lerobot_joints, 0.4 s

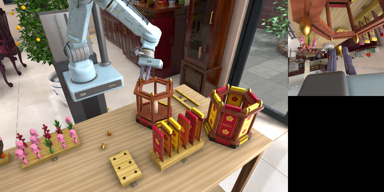R joints -6 35 45 114 -94 86 -64, 490 187 240, 40 -50 -77, 78 62 0, 15. Torso joints 524. Camera 1103 -141 615, -73 39 -57, 50 87 -4
{"j1.pos": -5.7, "j2.pos": 34.8, "j3.pos": 44.9, "j4.pos": 114.1, "j5.pos": -94.0, "j6.pos": 86.1, "j7.pos": -64.2, "grip.pos": 21, "t1.pos": 523.8}

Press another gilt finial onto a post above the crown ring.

{"j1.pos": -28.9, "j2.pos": 40.5, "j3.pos": 33.5, "j4.pos": 106.4, "j5.pos": -101.5, "j6.pos": 109.8, "j7.pos": -62.7, "grip.pos": 0, "t1.pos": 523.6}
